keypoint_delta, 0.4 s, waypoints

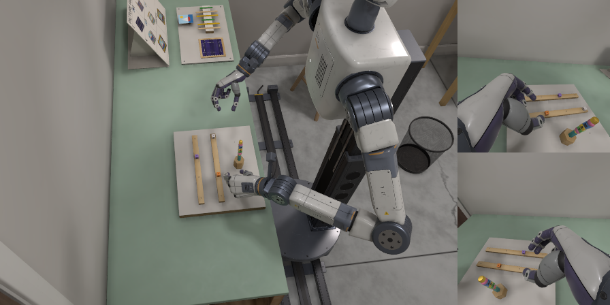R 31 1153 966, -1 77 -64, -100 0 1, 37, tips 15 21 124, 24 73 125, 7 73 125, -10 40 66, -21 39 60. L 63 1196 711, -17 67 72, 97 0 23, 20, tips 15 -22 124, 15 -71 126, 6 -43 74, -10 -41 66, -21 -39 59. Base. Camera 1388, 3 83 55, 100 -3 0

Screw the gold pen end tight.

done
